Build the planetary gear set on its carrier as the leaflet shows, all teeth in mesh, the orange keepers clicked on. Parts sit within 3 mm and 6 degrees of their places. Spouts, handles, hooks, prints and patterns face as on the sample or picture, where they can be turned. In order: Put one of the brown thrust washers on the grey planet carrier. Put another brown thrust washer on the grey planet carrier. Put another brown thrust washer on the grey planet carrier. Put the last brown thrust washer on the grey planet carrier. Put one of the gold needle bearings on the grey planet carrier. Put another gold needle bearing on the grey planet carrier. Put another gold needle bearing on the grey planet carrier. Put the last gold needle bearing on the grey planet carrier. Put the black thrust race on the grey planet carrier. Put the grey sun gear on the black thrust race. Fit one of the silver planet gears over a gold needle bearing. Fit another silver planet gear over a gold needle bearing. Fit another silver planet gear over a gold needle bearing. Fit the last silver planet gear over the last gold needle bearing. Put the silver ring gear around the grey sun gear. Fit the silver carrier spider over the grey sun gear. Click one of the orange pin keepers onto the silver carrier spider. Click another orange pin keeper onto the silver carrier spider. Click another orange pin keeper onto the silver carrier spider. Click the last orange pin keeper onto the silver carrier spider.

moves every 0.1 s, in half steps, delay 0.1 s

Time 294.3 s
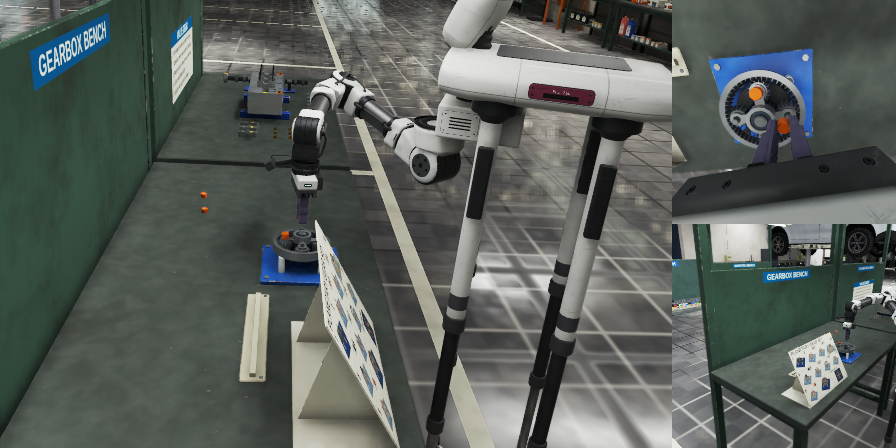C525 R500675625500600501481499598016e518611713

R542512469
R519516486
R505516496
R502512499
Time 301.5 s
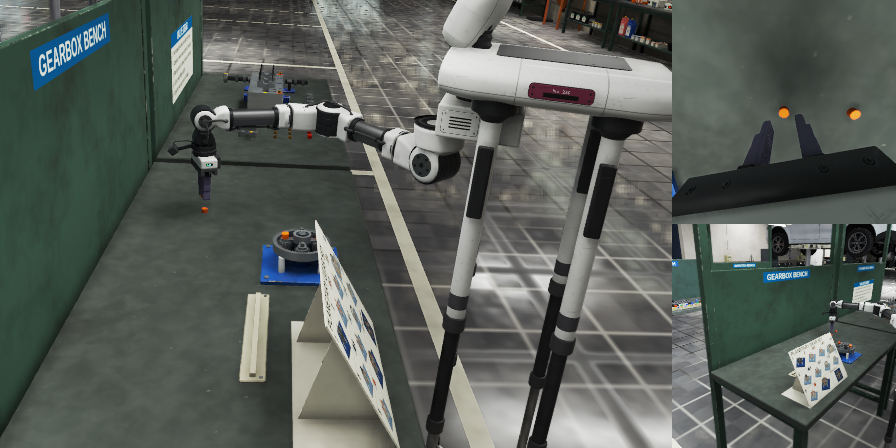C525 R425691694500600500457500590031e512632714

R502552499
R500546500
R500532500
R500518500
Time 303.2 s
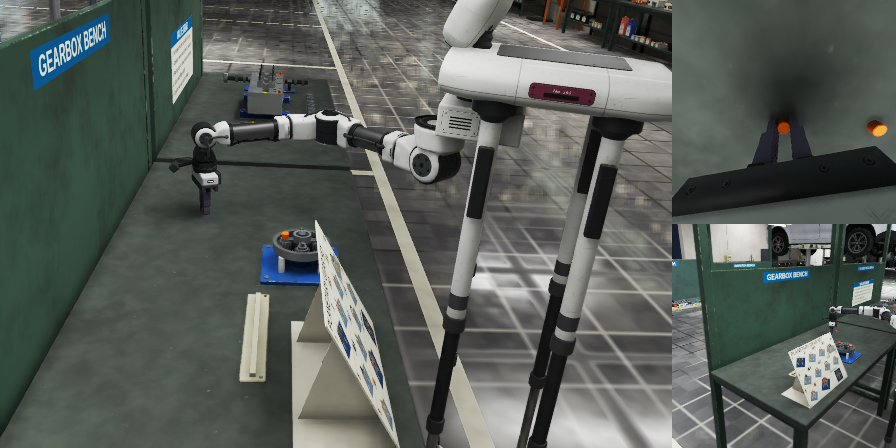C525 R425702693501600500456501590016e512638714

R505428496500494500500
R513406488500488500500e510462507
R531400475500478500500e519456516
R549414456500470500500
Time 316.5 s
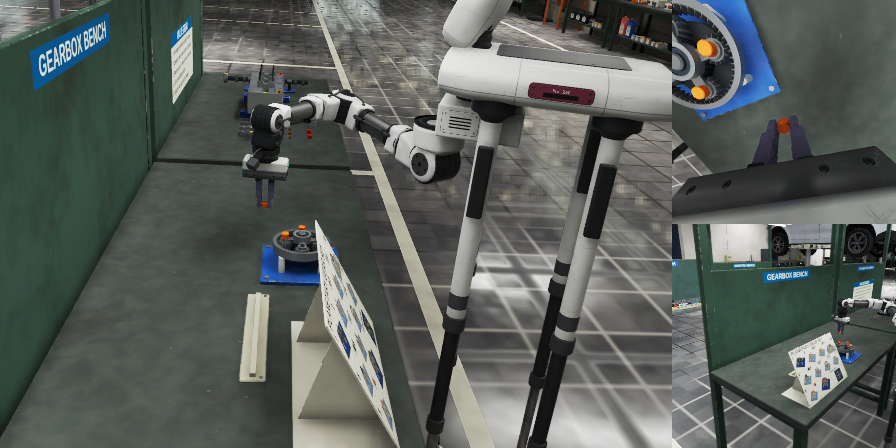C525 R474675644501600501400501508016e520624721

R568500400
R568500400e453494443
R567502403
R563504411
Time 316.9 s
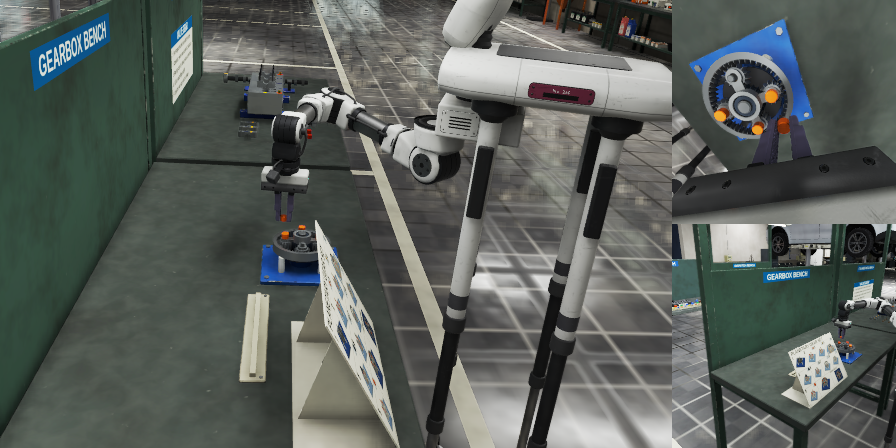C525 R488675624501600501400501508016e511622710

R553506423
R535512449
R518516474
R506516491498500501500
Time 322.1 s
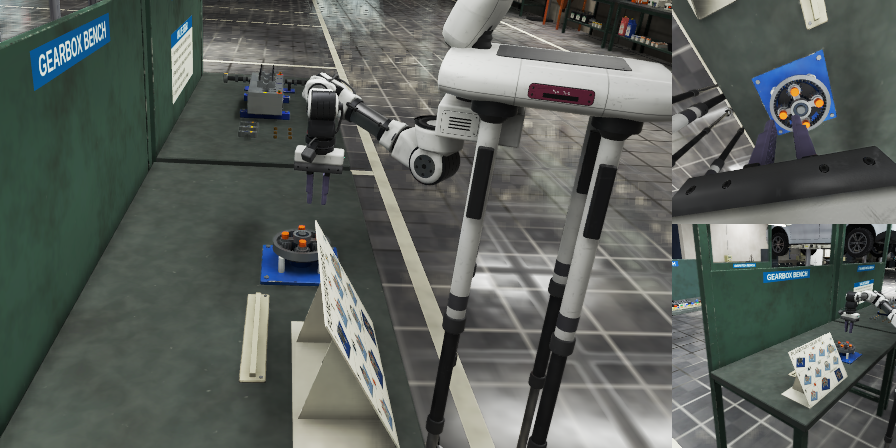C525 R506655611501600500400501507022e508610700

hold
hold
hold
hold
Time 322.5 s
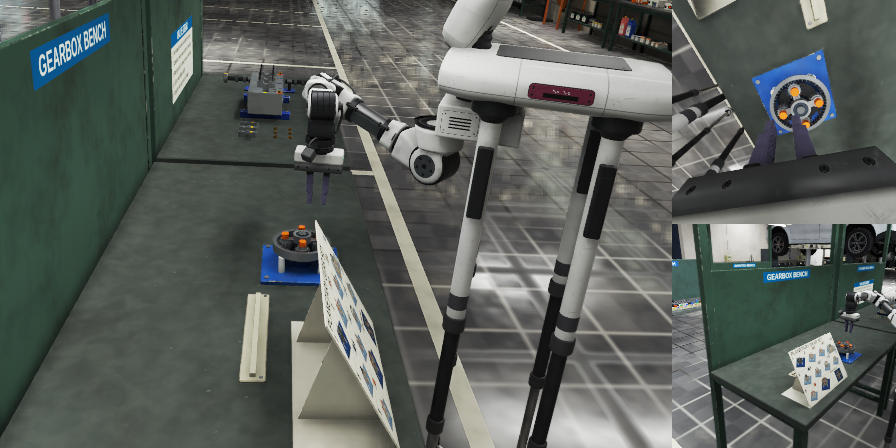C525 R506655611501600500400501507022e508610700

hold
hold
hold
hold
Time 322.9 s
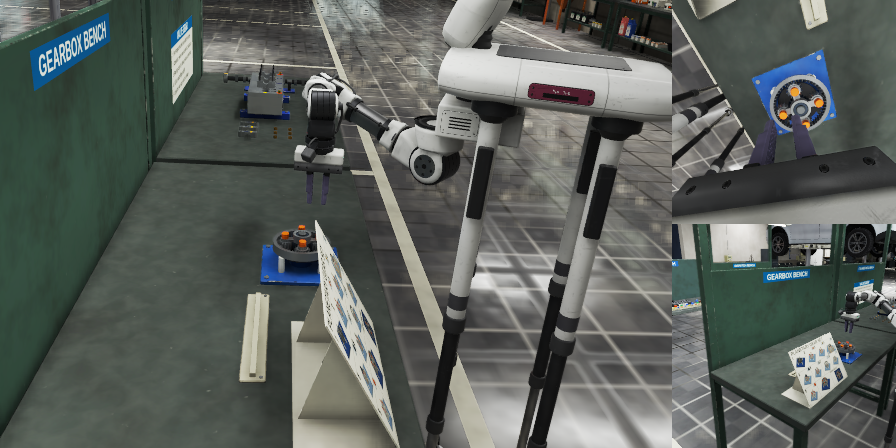C525 R506655611501600500400501507022e508610700

done
